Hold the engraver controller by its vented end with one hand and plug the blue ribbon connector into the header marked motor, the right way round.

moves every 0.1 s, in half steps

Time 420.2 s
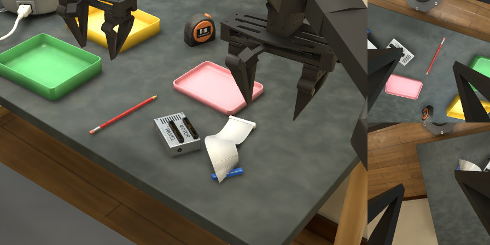C538 R529609398500600499420501559066 L466615448498600500420499560066

R500488500504500501500 L500486500501500496500
R497494503509494503500 L503494503496508495500
R494508508518484505500 L508504510492520494500
R489528516529470505500 L515518520482540489500
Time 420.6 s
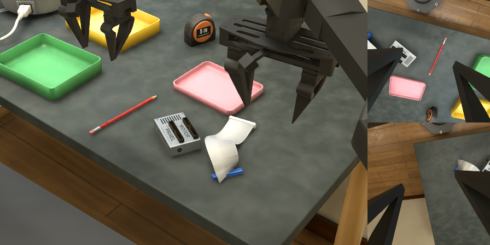C538 R529612399500600502417499556066 L466615448499600498425501566066

R484542528542456507500 L521528531475556483500
R479556538550446505500 L525532538470568478500
R480566547553444501500 L526532540468572473500
R478572549556444498500 L525532538469572468500
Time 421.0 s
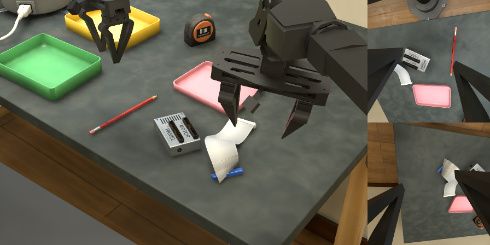C538 R526624405495597523405488527066 L470621454506598481457520588066

R479572551558444496500 L527532537471572463500
R478578549558446491500 L528530535472570461500
R480588547555448488500 L528528533473570456500
R480588540553452487500 L530524534474568452500
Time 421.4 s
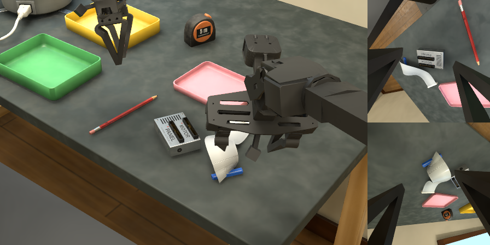C538 R523639413489587548401491493066 L474627459513591462504538592066

R483584537547456484500 L534520539476566447500
R487570532538468488500 L535520541479564444500
R489554529 L534520539481562441500
R490536522 L533520536482560439500
